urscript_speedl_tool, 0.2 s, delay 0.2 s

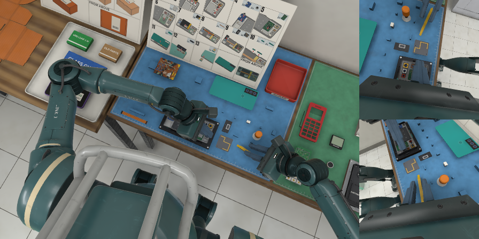R 213 912 174, -56 72 41, 58 -1 81, 17. L 82 913 228, 52 82 -23, -41 0 -91, 0. Base. Camera 949, -1 96 29, 100 1 0

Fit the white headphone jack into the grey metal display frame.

speedl(in_tool([0.000, 0.000, 0.000, 0.00, 0.00, 0.00]), a=5) # right
rq_move(216) # right
speedl(in_tool([0.013, -0.005, -0.007, 0.00, 0.00, 0.00]), a=5) # left
rq_move(254) # left
set_base([0.000, 0.000, 0.00])
